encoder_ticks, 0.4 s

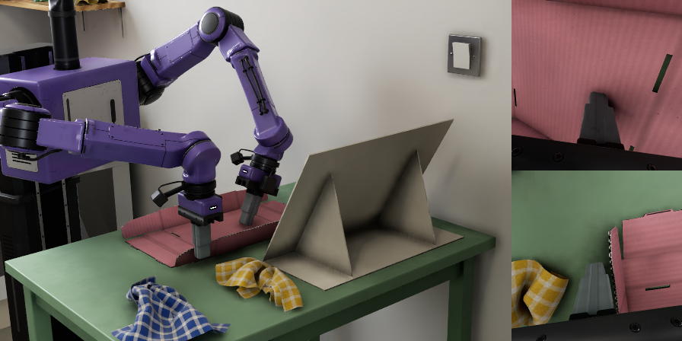R joints 101 33 69 83 -52 -91 2, 566 -164 37, 0 0 -100, -95 32 0, 0. L joints 127 9 20 92 19 -50 -3, 503 87 15, -13 -41 -90, 30 85 -43, 0. Torso joints 663. Base. Camera 1570 -1429 685, -54 79 -28, 83 56 -3
3196,2425,2832,2991,1461,1009,2075,0,3498,2151,2274,3098,2259,1474,2010,0,663,0,0,2048

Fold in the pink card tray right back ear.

3190,2416,2833,2973,1464,1008,2067,0,3476,2145,2273,3088,2255,1485,2004,0,662,0,0,2048
